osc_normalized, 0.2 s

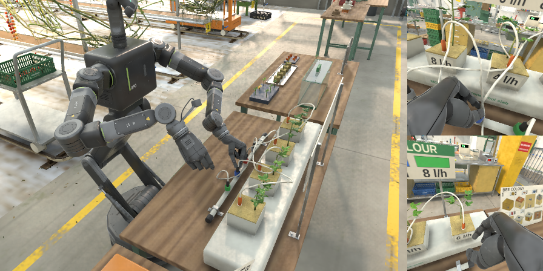R 585 -297 264, 29 37 -88, 79 -61 0, 11, tips 15 29 124, 15 65 125, 6 44 74, -10 40 66, -21 39 59. L 596 -44 78, 34 -60 -72, -86 -51 2, 0, tips 19 -36 125, 17 -53 126, 6 -44 69, -9 -40 62, -21 -40 56. Base. Camera 953 -1013 917, -40 73 -56, 88 47 -1

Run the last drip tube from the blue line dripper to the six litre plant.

[-0.002, -0.002, 0.001, 0.000, 0.000, 0.000, 0.77, 0.000, 0.000, 0.000, 0.000, 0.000, 0.000, 0.000, 0.000, 0.000, 0.000, 0.000, 0.000, 0.000, 0.000, 0.000, -0.002, -0.002, -0.002, 0.000, 0.000, 0.000, 1.00, 0.000, 0.000, 0.000, 0.000, 0.000, 0.000, 0.000, 0.000, 0.000, 0.000, 0.000, 0.000, 0.000, 0.000, 0.000, 0.000, 0.000, 0.000]
